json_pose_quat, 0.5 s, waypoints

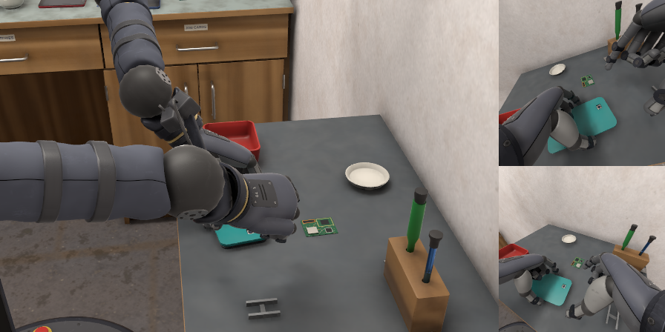R 467 -196 961, -19 51 -84, 94 35 0, 59, tips 15 -3 124, 15 97 125, 6 44 74, -10 40 66, -21 39 59. L 433 -108 894, 12 -32 -94, -94 -35 0, 46, tips 16 -5 125, 15 -87 125, 6 -44 63, -10 -42 57, -21 -41 51. Base. Camera 509 -868 1489, -6 83 -56, 100 7 -1
{"right": {"position": [0.467, -0.196, 0.961], "rotation": [0.232, -0.547, -0.788, -0.163], "gripper": 0.059, "thumb": [0.015, -0.003, 0.124], "index": [0.015, 0.097, 0.125], "middle": [0.006, 0.044, 0.074], "ring": [-0.010, 0.040, 0.066], "little": [-0.021, 0.039, 0.059]}, "left": {"position": [0.433, -0.108, 0.894], "rotation": [0.100, 0.809, -0.562, 0.141], "gripper": 0.046, "thumb": [0.016, -0.005, 0.125], "index": [0.015, -0.087, 0.125], "middle": [0.006, -0.044, 0.063], "ring": [-0.010, -0.042, 0.057], "little": [-0.021, -0.041, 0.051]}, "base": [0.000, 0.000, 0.000]}

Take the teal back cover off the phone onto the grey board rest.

{"right": {"gripper": 0.058, "index": [0.016, 0.097, 0.125]}, "left": {"position": [0.440, -0.108, 0.898], "rotation": [0.101, 0.793, -0.583, 0.141], "gripper": 0.031, "thumb": [0.015, -0.018, 0.125], "index": [0.016, -0.076, 0.125], "middle": [0.006, -0.045, 0.063], "ring": [-0.010, -0.042, 0.056], "little": [-0.021, -0.040, 0.052]}}
